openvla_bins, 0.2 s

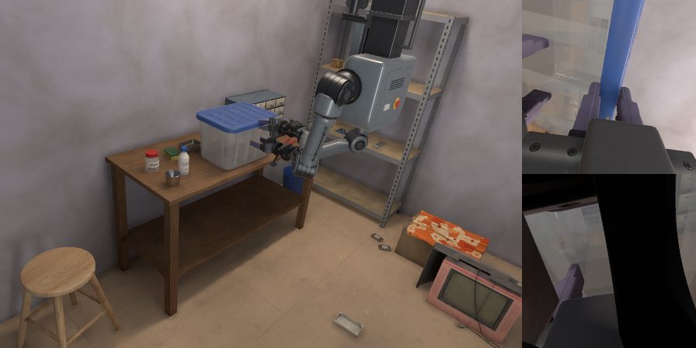R -19 -174 1994, -75 -32 57, 65 -28 70, 70. L 4 -260 1938, -75 -20 63, -3 -94 -34, 24. Base. Camera 1675, 12 -88 -47

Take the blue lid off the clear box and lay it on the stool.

128 128 128 128 128 128 190 129 123 125 128 128 128 0 128 128 128
